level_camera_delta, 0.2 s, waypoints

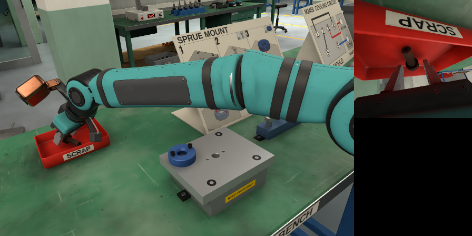R -353 394 647, -59 74 31, -47 0 -88, 46. Camera 422, -3 48 88, 100 7 0

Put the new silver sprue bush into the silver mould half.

R510469494
